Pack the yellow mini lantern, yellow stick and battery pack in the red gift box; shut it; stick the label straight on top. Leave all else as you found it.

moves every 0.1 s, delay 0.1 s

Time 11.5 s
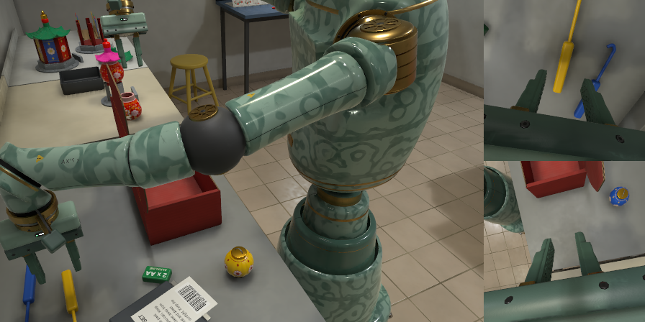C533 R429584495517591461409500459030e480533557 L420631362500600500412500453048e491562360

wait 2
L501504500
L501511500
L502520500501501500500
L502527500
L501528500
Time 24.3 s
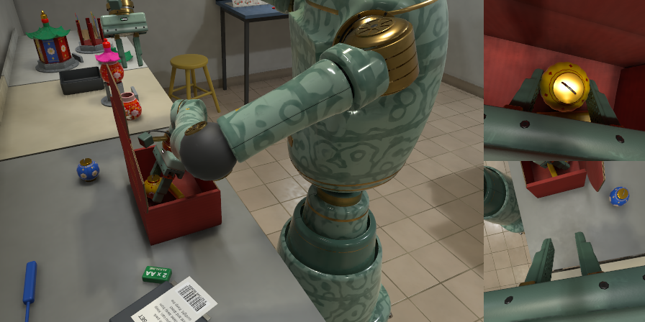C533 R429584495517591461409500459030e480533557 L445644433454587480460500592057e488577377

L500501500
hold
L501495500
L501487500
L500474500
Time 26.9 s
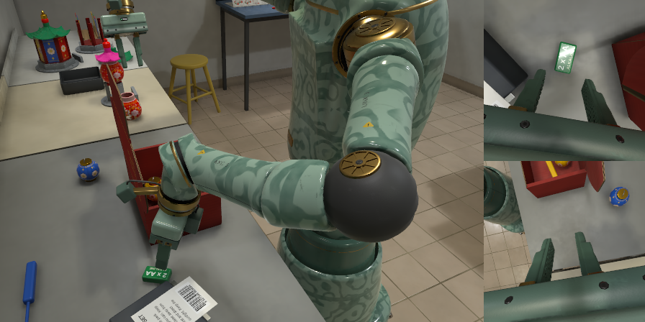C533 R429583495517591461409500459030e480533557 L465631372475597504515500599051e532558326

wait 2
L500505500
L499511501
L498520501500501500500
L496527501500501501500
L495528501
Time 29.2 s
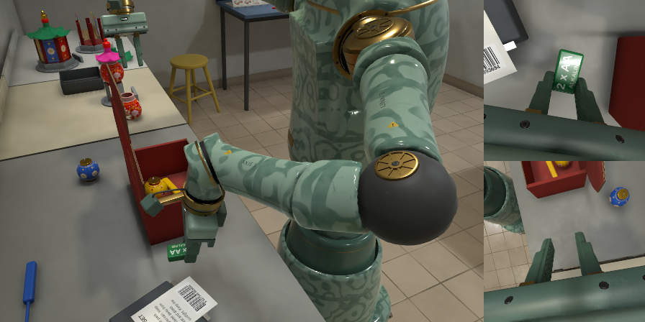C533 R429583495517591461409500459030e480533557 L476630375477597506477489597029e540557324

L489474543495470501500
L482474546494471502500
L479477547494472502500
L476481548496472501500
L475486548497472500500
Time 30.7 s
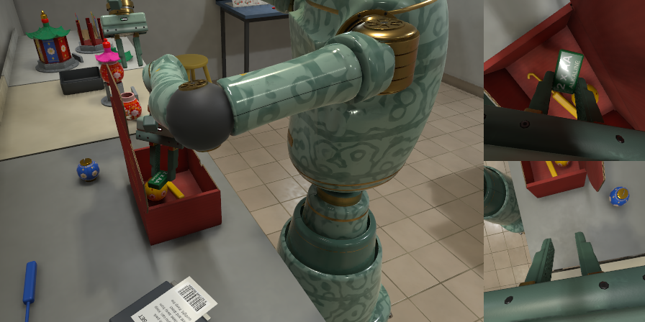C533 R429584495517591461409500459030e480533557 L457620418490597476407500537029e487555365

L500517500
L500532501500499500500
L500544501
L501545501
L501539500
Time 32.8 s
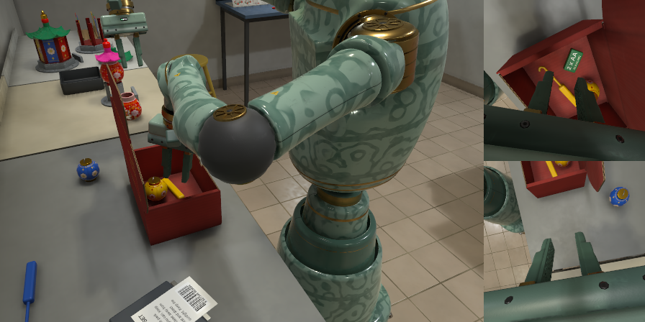C533 R429584495517591461409500459030e480533557 L466614411485599501403485520030e502556344

L505462464525486489500
L500466468523488490500
L499482480517492493500
L499499492509496497500
L499504499504498499500
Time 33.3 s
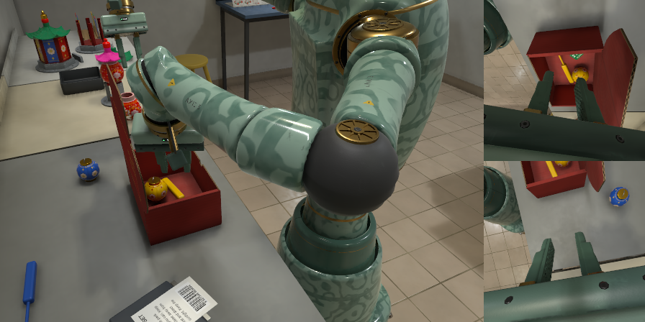C533 R429583495517591461409500459030e480533557 L470598395495593537400498494030e527551327

L500502500501499499500
hold
hold
B500499501
B498494509
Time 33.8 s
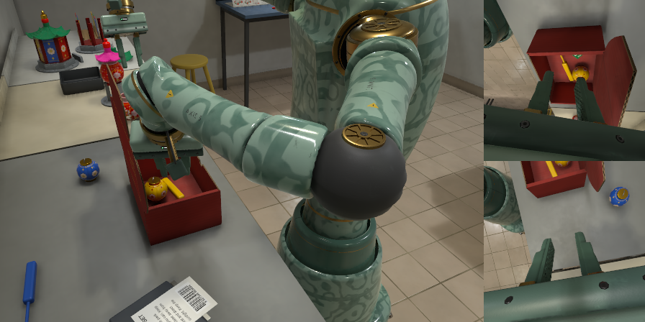C533 R429583495517591461409500459030e480533557 L469599394497591542400500491030e528552327

B494484523
B490473538
B487465551
B485459559
B484457562
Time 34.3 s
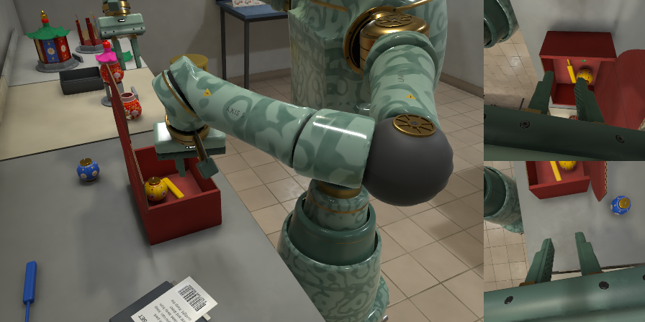C533 R429583491521591463413500450030e473533558 L480599395492591541402500481030e545552334

B485458560
B487463553
B489470542
B492481528
B497492512
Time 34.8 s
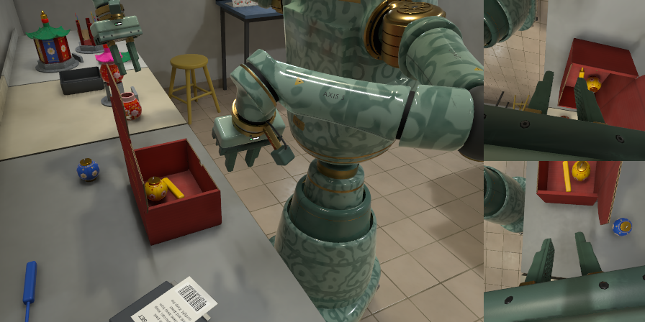C533 R431583483528591468425500433030e460533558 L500599399484591539408500461030e577552353

hold
hold
hold
hold
hold
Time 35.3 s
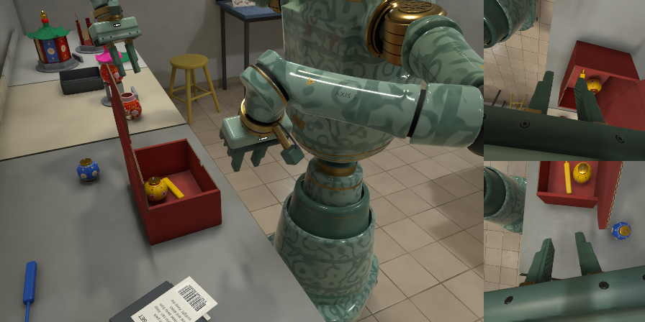C533 R431584482529591469427500432030e459533557 L502599400483591538409500459030e580552355

hold
R498501500497501499506 L495498496501500501506
R495503500493503497500 L488495492503500501500
R491507500487507493500 L477491484506500502500
R485511500481510490500 L467488477508500504500
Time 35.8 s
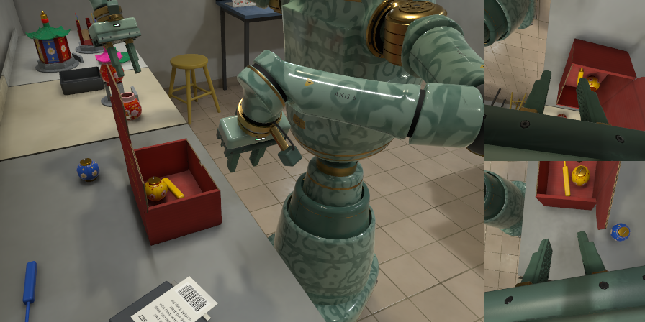C533 R430584482530588464426498433036e459534559 L500598398482590540409500459036e578552355

R482512500477510487500 L460486471509500505500
R481512500476510486500 L457484469510500505500
R481512501476510485500 L456484468511500505500
R482511500476510484500 L456484468511500505500
R484511497477508484500 L456488472510500505500
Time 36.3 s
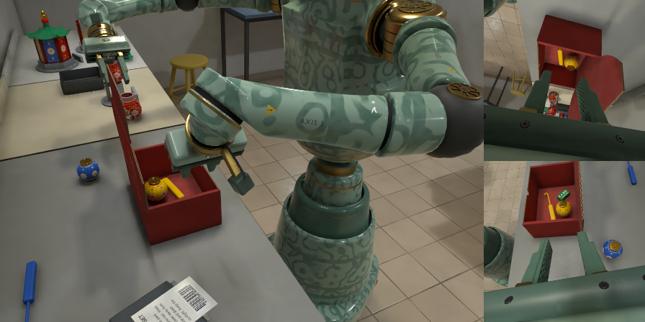C533 R421590482538558428414494450036e459552563 L479590383476579556408501460036e564554358

R488511494480506485500 L459492479509499505500
R495509489486504490500 L471500491506499504500e466508517
R502506487493502495500 L485506501e482512511
R504502491 L495506504
hold
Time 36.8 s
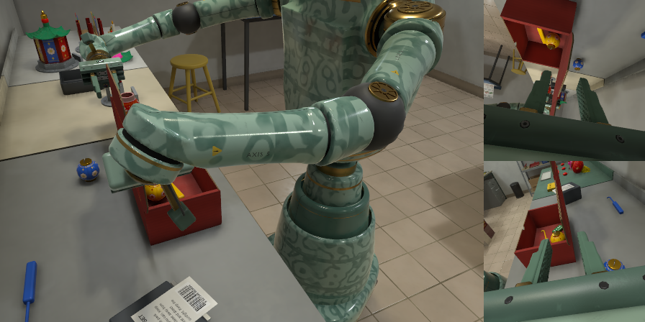C533 R415595477539524411408500460036e459566554 L461588375471569566408500460036e544557366

hold
hold
R504500493503500502500 L498505505
R508501485505500503500 L496511511e498513503
R511504477505500502500 L494517517
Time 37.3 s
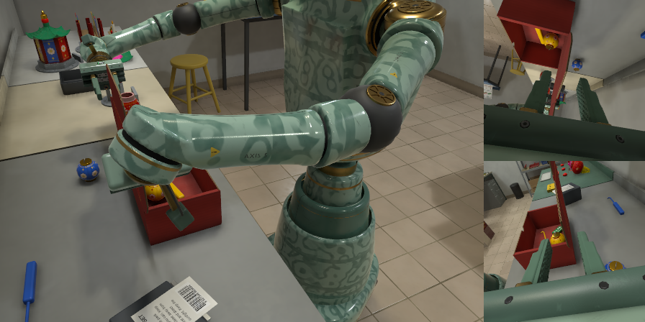C533 R416596475539526412408500460036e459566554 L460590376471570566409500460036e543558367

R512508474503500501500 L492520520
R511507476 L492517518
R508505482500500500497 L495513513500500500497
R505502490 L498507508
R502501498500500501497 L500502503500500500497
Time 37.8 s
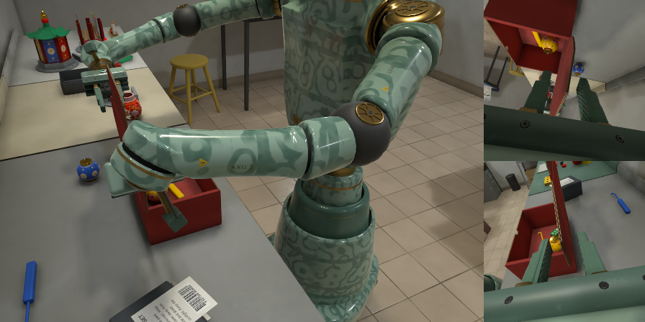C533 R421599464539531413409500460036e459567552 L457598384471570566408500460036e542565369

L500499500500500500497
R500499501500500500497 L500499500500500500497
L501499500500500500497
R500499500500500500497 L501499500500500500497
L501499500500500500497
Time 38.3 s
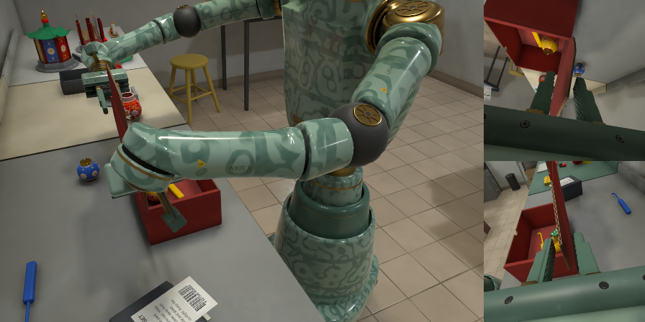C533 R422599463538531413409500459027e459567551 L456599385471570566408500460027e542565369

R501499500500500500497 L500499500500500500497
L500499500500500500497
R501500500500500500497 L501500501500500500497
L501500501500500500497
R500499501500500500497 L501499500500500500497
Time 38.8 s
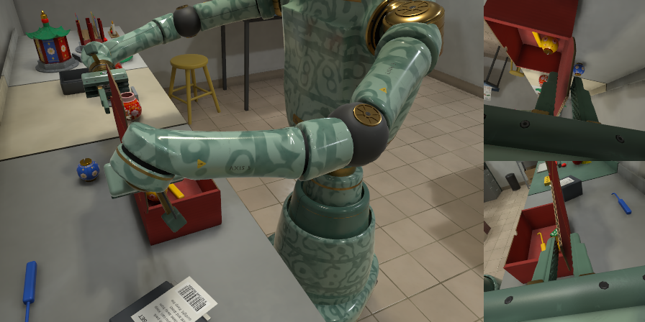C533 R422599463539531413409500459018e459567551 L456599385471570566408500460020e541565370

L500499500500500500497
R501499500500500500497 L500499500500500500497
L501499500500500500497
R500500500500500500497 L501499500500500500497
R500500501 L501500500500500500497
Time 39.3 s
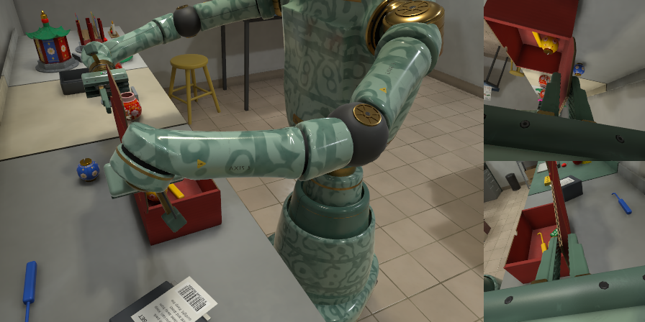C533 R422599463539531413409500459012e459567551 L456599385472570566408501460012e541565370

R501499500500500500497
R501499500 L500499501500500500497
hold
hold
R501499500500501501497 L501499501500499500500
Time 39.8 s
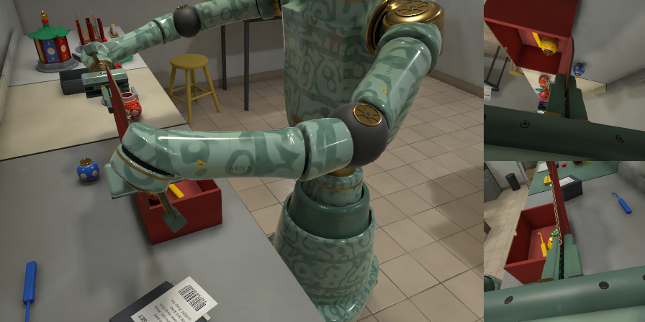C533 R422599463539531413409500459003e459567551 L456599385471570566408500460003e541565370

R503499501500505501500 L503499501500495500497
R505500502500511500500 L506499503500489500500
R509500503500517500507e510502544 L509499505500483500500
R512500503500522501500e513500549 L511499507500478500507
R513500503500525501500 L511499509501475500500
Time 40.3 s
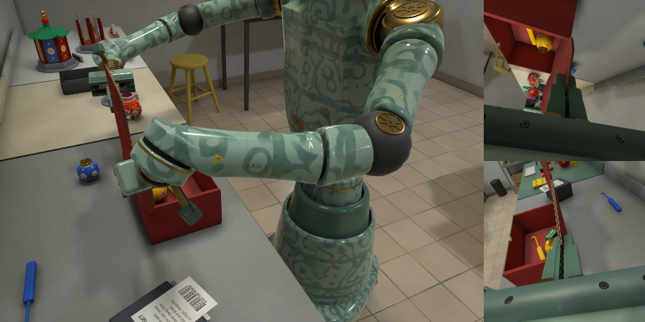C533 R424599463525531408404500474002e462568563 L458600386461570560416500446002e551567365

R513499502500525500500 L510499510501475500500
R512499500500524500500 L508499510501476499500
R512498497499522501500 L507499510501478499500
R512497495498522501500e489455494 L506499511500478499500
R512496495499524500500e486455481 L506499512501476499500
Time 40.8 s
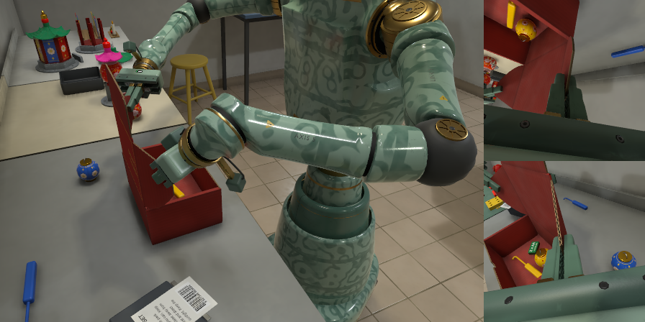C533 R431599464482531407402500519003e466561580 L463600390438570537448499414003e568566359

R511497494500525500500 L505500514501476499500
R510500494501525500510 L503501514500476500500
R510501492500525500509 L501500514500476500500
R510501490500525500500 L500500513501475500500
R511500488500525501500 L499499513501475500500
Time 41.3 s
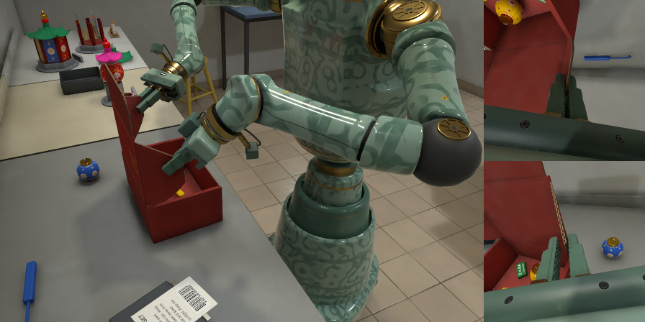C533 R436599461442531425421500561012e460550567 L465600397429570505492499400003e567567359

R511500487501525501500e496529449 L499499513501475500500
R510501486500525500500e501534446 L498500513501475501500
R510501487500526500500e508541448 L497501513500475502500
R511504491500523500500 L500504513498478507500
R514507494499518499500 L505507513497482512500
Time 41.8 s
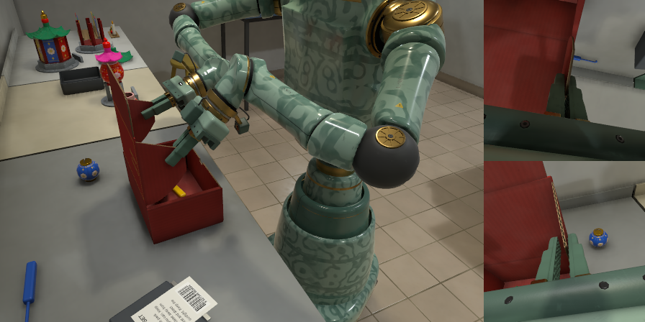C533 R441600455414531459457500590012e459567542 L464600404433569472538499408003e550573367

R517511499497510499500 L511511511495489517500e499524512
R517515504497503499500 L514515509492497520500e513521504
R515518507497498502500 L516519507490502522500e521519500
R514520508496496507500 L516521505489503521500e520517501
R512522507495496513500 L513523504489503521500e516516503
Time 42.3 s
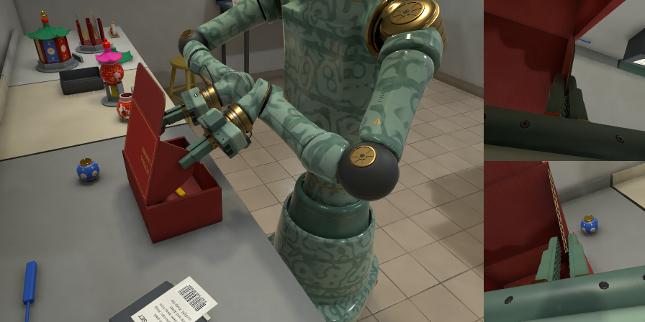C533 R449606456409530471471504596012e465581535 L470606409420538454552505414003e551585373

R509522506493497519500 L511525503489503521500e511517506
R508519504493497519500 L509523502490502517500e507515508
R506514503495498515500 L506518501493501512500
R503507502498499509500 L503511500496501506500
R502503500
